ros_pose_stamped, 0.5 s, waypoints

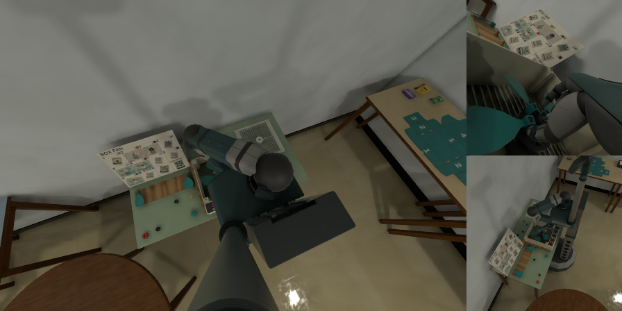R 245 147 827, 25 18 -95, 78 54 31, 27, tips 15 18 124, 15 76 125, 7 43 74. Base. Camera -8 152 1791, 34 -13 -93, -37 -93 0
pose: {position: {x: 0.2451, y: 0.1471, z: 0.8266}, orientation: {x: 0.459, y: 0.875, z: 0.138, w: 0.071}}
gripper: {position: 0.0268}
thumb: {thumb_x: 0.0152, thumb_y: 0.0179, thumb_z: 0.1244}
index: {index_x: 0.0149, index_y: 0.0761, index_z: 0.1254}
middle: {middle_x: 0.0065, middle_y: 0.0433, middle_z: 0.0745}
base: {forward: 0.0000, left: 0.0000, turn_left: 0.000}

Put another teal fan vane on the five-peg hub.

pose: {position: {x: 0.2474, y: 0.1684, z: 0.8264}, orientation: {x: 0.428, y: 0.890, z: 0.141, w: 0.067}}
gripper: {position: 0.0271}
thumb: {thumb_x: 0.0154, thumb_y: 0.0179, thumb_z: 0.1243}
index: {index_x: 0.0149, index_y: 0.0762, index_z: 0.1254}
middle: {middle_x: 0.0066, middle_y: 0.0432, middle_z: 0.0741}
base: {forward: -0.0001, left: 0.0000, turn_left: 0.000}
